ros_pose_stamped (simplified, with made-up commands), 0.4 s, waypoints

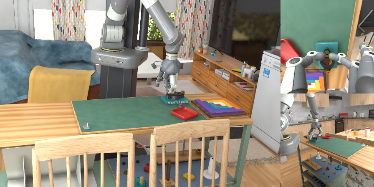R 315 443 909, 0 0 -100, -87 -50 0, 10, tips 0 -19 158, 30 106 171, 0 15 160, -30 105 171. Base. Camera 1932 750 1494, -90 -26 -35, -29 95 6
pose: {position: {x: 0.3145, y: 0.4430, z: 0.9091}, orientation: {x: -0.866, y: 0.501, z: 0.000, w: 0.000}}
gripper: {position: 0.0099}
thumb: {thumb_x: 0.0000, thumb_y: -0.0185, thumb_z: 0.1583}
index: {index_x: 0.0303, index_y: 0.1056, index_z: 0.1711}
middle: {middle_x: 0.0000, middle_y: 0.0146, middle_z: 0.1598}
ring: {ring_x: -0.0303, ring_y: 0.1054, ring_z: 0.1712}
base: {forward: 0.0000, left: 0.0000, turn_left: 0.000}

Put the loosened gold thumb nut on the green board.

pose: {position: {x: 0.3147, y: 0.4436, z: 0.9119}, orientation: {x: -0.864, y: 0.503, z: 0.001, w: 0.001}}
gripper: {position: 0.0000}
thumb: {thumb_x: 0.0000, thumb_y: -0.0161, thumb_z: 0.1570}
index: {index_x: 0.0303, index_y: 0.1055, index_z: 0.1711}
middle: {middle_x: 0.0000, middle_y: 0.0110, middle_z: 0.1579}
ring: {ring_x: -0.0303, ring_y: 0.1053, ring_z: 0.1713}
